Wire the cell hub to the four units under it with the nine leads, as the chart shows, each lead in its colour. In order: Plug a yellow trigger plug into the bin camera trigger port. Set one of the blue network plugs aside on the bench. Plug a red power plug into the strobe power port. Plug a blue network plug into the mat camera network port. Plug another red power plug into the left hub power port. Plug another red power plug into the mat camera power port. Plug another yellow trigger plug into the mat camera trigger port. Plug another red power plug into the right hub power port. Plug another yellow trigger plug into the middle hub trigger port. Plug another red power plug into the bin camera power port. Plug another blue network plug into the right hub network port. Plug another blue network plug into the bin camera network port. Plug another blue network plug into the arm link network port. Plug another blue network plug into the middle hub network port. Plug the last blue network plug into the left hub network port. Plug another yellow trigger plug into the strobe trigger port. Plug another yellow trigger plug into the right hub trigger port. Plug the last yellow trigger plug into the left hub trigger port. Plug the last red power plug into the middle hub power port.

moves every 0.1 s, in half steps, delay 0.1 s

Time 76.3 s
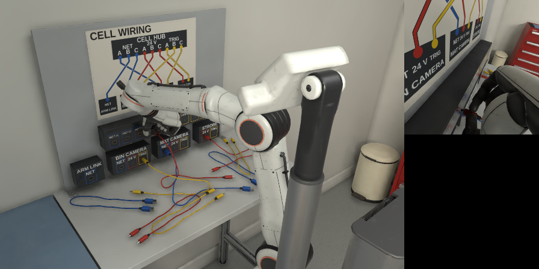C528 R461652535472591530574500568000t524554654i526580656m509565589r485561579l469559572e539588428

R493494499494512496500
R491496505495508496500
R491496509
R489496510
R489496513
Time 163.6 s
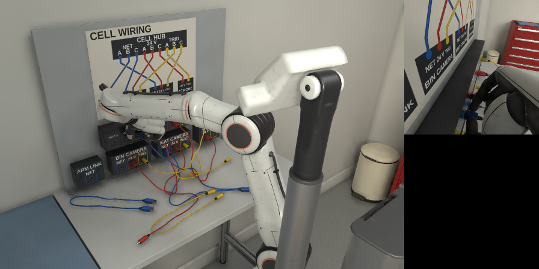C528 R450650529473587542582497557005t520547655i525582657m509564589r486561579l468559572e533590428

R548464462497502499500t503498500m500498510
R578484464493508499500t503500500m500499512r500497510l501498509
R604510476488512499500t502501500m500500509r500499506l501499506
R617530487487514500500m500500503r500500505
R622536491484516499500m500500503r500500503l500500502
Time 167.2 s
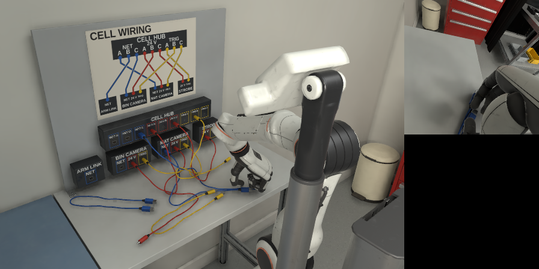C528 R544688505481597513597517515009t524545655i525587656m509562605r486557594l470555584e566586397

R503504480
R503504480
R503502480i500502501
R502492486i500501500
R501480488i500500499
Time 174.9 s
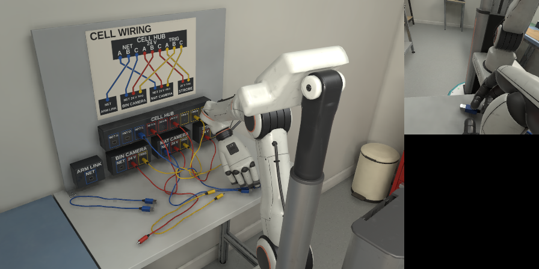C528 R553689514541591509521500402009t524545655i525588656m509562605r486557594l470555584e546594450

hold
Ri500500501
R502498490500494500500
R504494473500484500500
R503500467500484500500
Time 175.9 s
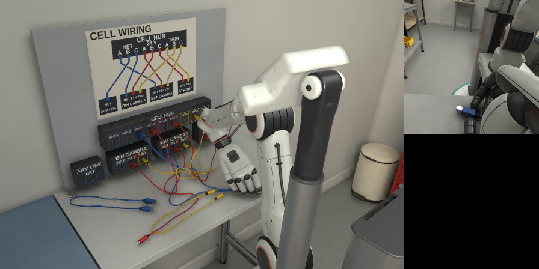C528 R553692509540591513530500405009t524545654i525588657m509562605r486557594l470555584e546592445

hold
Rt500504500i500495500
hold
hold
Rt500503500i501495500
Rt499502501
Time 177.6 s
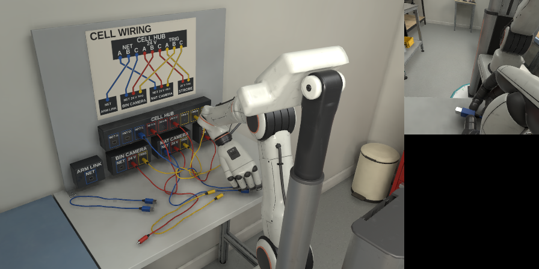C528 R553689509540591513530500405000t524551654i526580656m509561596r486558585l470557577e547591444

R502462499m500501496r499501497l500501497
R502480499t500504498r499501497
Rt501505498i501494497m500502498r500502498
Rt500504498i500495497m500502498
Rt500503499i500496498m500501499r500502499
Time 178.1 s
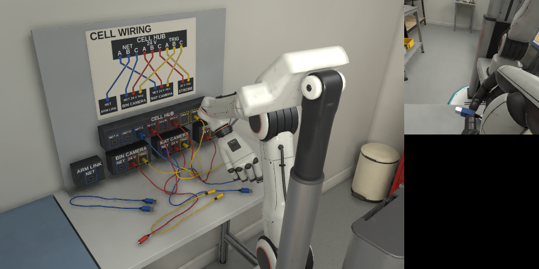C528 R553682509540591513530500405000t525550654i526580657m509563590r486559580l469559573e548590441

R503492505502506508500
R506480520507518526500m500500501
R509472531509528540500t501504498i501496498
R512472532511530544500t501505498i501495498
R511474530510528542500t501506498i501494497
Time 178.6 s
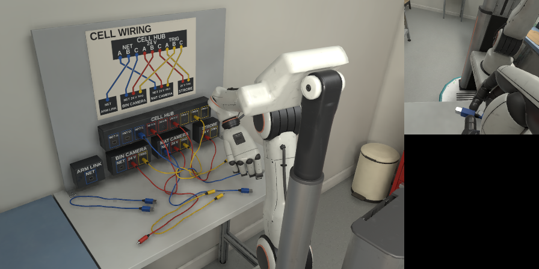C528 R553678514523597512515509401000t525550654i526580656m509564590r486561580l469559573e553589441

R511474530510528542500t501507498i501493497m500500499
R509474531511528544500t501508497i501492496
R509474531511528544500
R510478529513528543500t501509497i502491496
R510484529517528541500
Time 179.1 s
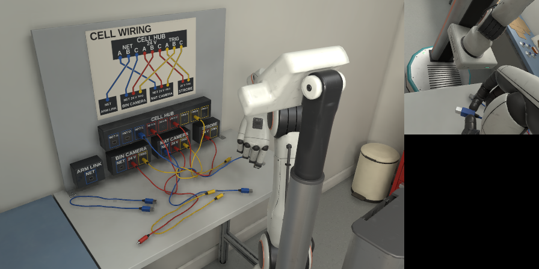C528 R554672522491598519485517403000t525551654i526580656m509564589r486561580l469559573e559589441

R512494528522528538500
R511508526530528532500
R510518524535528529500
R509522522539528527500
R512524523539530527500
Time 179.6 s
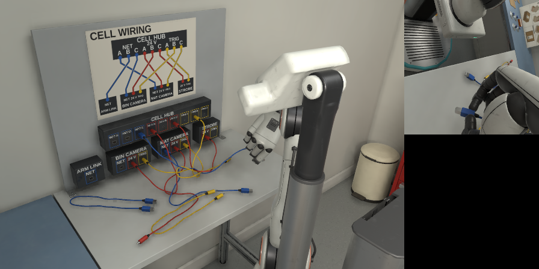C528 R555672532469584544454527415000t525551654i526580657m509564589r486561580l469559573e564587435

R510524524538530525500
R508524525537528524500
R508526525538528525500
R507528523534526523500
R507534519528524519500
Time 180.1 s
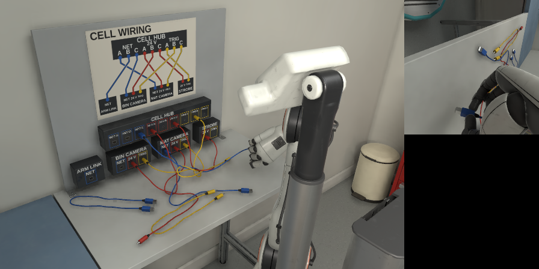C528 R558678542469553579424537446000t525551654i526580657m509564589r486561580l469559573e564586425

R504534512520516512500
R501530502510508506500
R499522498
Rt502507497i501492496
Rt502504498i501495497l500501499
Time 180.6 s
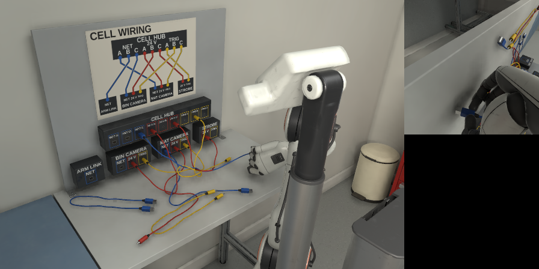C528 R559684545473540588416535458000t524551654i526580657m509564589r486561580l469559573e565586426

Rt502503499i500495498
Rm500500501l501500500
Rt502505498l501499501
Rt501503499i501497498m499500500
R499502498t500501500i501500500m500500499l500501500
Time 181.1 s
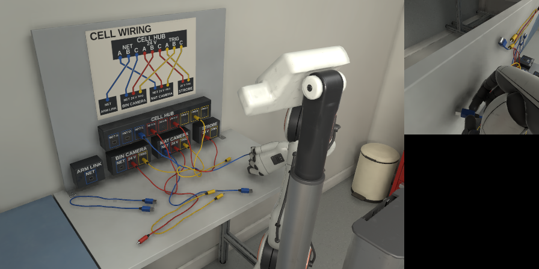C528 R559684545473540587417536458000t524550654i526580657m509564590r486561580l469559572e565586426

Rt500499500i500501500
Rt500498500i500502500
Rt501497500i500502499
Rt501497499i500503499
Rt501494500i499507499m500499506r500497504l500499502
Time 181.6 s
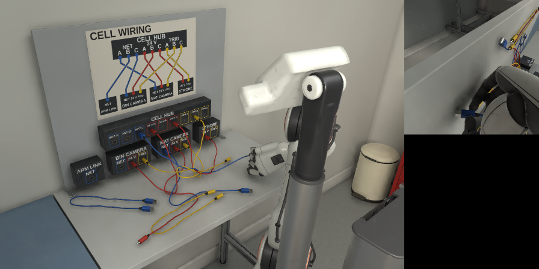C528 R559685545473540587417536458004t524548655i526582657m509564589r486561580l469560572e565586426

Rt500496500i499507499m500497510r500496505l501497507
Ri499504500m499498512r500499507l502495507
Rt500501500i499500500m499500509r500499505l501498505
Rt500502500m500501506l500500504
Rr500500503l500501504
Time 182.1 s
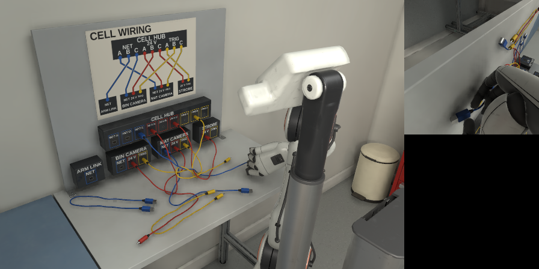C528 R559685545473540587417536458011t525544654i525589656m509562602r486558587l469556580e565586426

Ri500499500m500500503r500500503l500500502
R496500500r500500503l501500502
R490500498i500499500r500500503l501499501
R484498495r500500503
R478498493r500500503l500499501
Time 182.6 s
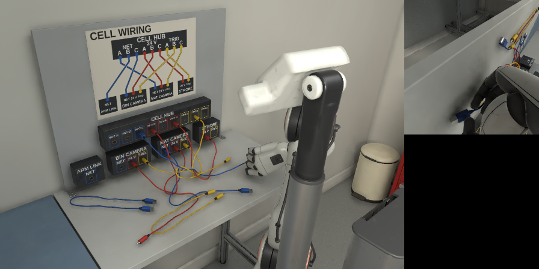C528 R558685545473540588416536458009t525545654i525589657m509561605r486557592l470556583e565586425

R475500490
R479500486
R487498475
R498496465
R508490458
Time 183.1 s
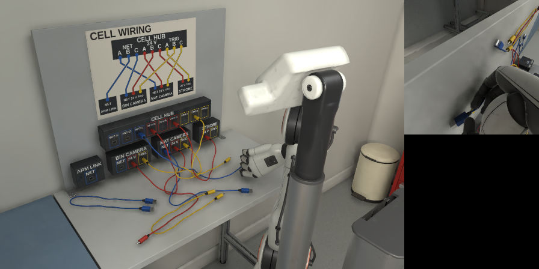C528 R553685541474540588416536458009t525545654i525589657m509561605r486557594l469555584e562585420

R513474460
R516452465
R510452477490490494500
R502472495475478482500
R497492511466470473500
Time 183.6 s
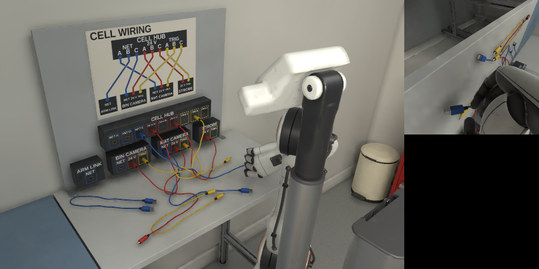C528 R556676531471545584420537453009t525545654i525589657m509561605r486557594l469555584e559585413

R493498517462466470500
R492500515461466473500
R490500516460466471500
R489502517462466470500
R487502518462466470500
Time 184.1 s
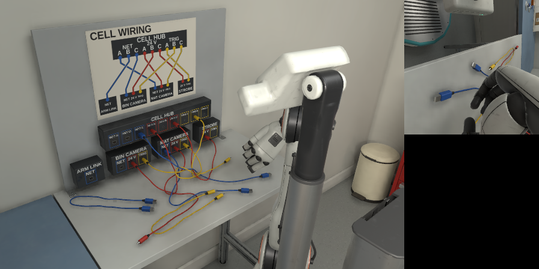C528 R553677533466578552450532420009t525545654i525589657m509561605r486557594l469555584e564587434

R487502518465466466500
R486502516472468463500
R485502514479468459500
R487502514486466455500
R486504512490466451500
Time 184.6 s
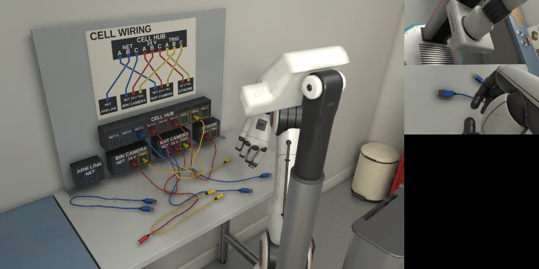C528 R551679535485597521487519403009t525545654i525589657m509561605r486557594l469555584e558595454

R485504510493468452500
R487502509493468452500
R487502509493466452500
R487512509493466452500
R488524508494468454500
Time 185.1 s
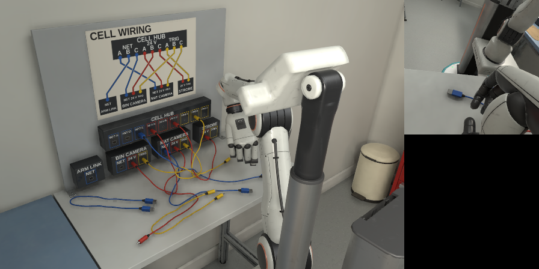C528 R550680537519597515521511403009t525545654i525589657m509561605r486557594l469555584e548599459

R491522505496478466500
R496510502499490485500
hold
R502500499500500500500
hold
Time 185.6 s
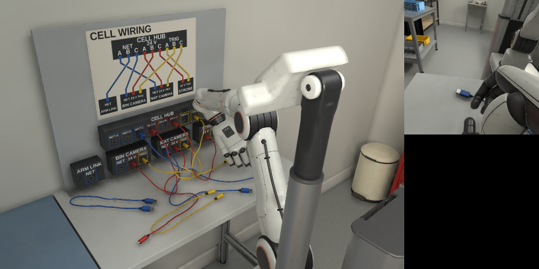C528 R549683539539591517539501408009t525545654i525589657m509561605r486557594l469555584e541602463

R502494495
R506482486
R514474470
R524476451500498500500
R531494439
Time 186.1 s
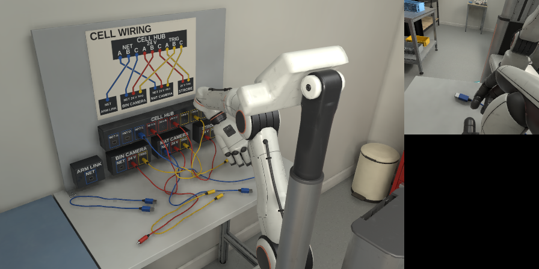C528 R551680534539591517539501408009t525545654i525589657m509561605r486557594l469555584e543597456

R532524436
R525534449497500499500
R512518476
hold
hold
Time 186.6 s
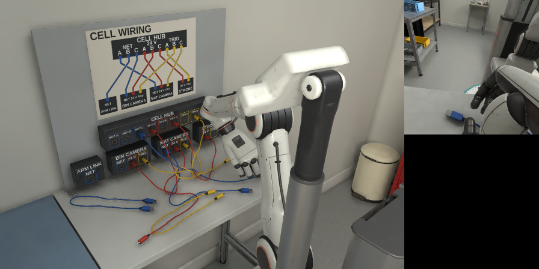C528 R557684523539591518541500409009t525545654i525589657m509561605r486557594l469555584e546593449

R519514506500502500500
R536530513500504500500
R531534511
R516528505
R504520500
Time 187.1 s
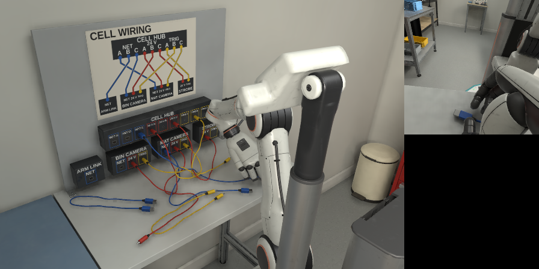C528 R563690525539591516538500408009t525545654i525589657m509561605r486557594l469555584e547595453

R502516499
hold
hold
Rt499502501i500498501
Rt499504501i500496501
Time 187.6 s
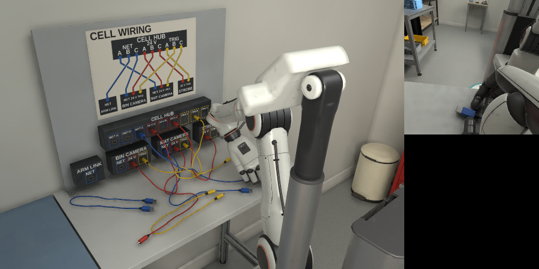C528 R563692525539591516539500408008t525545654i525588656m509561605r486557594l469555584e547595453

hold
Rt499504500i500495500
Ri501495500
Ri501495500
Rt499500499i500499499r500500499l501500500
